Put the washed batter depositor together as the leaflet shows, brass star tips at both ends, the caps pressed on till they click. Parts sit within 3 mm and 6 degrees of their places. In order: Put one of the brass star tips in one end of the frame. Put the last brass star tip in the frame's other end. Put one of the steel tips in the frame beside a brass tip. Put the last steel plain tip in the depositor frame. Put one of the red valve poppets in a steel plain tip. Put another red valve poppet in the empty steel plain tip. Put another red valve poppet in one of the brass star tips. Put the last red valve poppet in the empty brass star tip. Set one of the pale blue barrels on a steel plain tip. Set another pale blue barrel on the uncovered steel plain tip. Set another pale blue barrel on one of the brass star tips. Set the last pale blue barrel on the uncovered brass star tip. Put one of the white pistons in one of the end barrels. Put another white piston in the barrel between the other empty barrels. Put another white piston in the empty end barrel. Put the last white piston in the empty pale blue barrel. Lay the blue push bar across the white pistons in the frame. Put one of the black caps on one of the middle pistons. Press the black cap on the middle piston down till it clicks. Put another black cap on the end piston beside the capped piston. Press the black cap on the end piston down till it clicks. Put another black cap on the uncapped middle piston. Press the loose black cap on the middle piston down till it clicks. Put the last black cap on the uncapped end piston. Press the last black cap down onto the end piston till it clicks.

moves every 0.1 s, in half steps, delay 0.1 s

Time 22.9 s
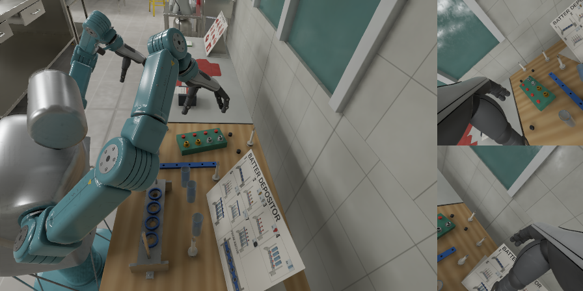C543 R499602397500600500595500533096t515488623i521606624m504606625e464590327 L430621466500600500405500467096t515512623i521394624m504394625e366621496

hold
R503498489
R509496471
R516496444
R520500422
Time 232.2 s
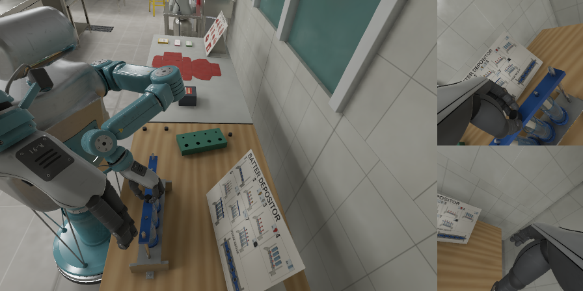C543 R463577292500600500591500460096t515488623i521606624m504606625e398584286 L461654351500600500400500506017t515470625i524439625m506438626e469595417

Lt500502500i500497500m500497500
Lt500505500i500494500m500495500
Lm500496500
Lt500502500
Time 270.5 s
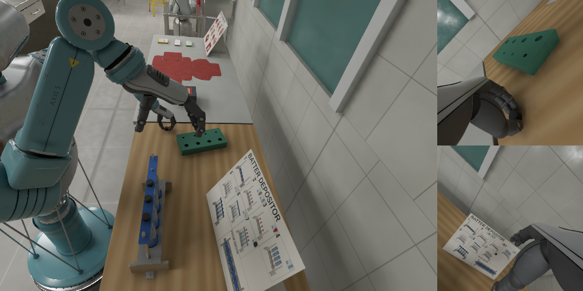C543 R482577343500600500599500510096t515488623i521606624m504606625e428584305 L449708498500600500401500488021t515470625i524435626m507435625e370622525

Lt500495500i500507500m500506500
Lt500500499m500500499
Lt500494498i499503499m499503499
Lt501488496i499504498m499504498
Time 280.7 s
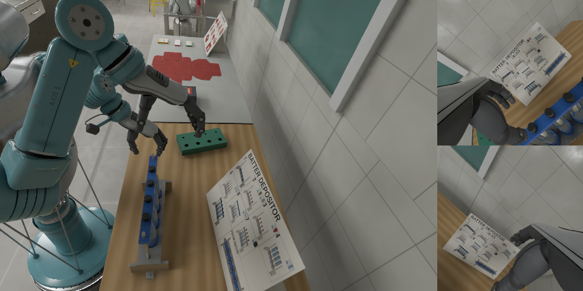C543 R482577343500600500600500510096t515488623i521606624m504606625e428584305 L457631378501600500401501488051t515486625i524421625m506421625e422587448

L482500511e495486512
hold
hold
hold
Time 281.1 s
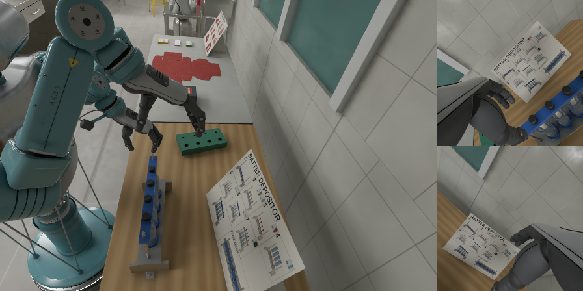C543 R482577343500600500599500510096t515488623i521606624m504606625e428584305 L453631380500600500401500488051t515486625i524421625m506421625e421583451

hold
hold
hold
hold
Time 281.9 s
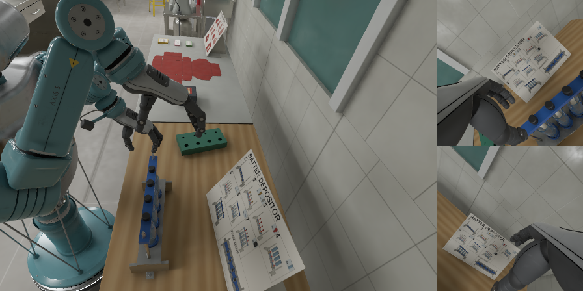C543 R482577343500600500599500510096t515488623i521606624m504606625e428584305 L453631380500600500401500488051t515486625i524421625m506421625e421583451

done
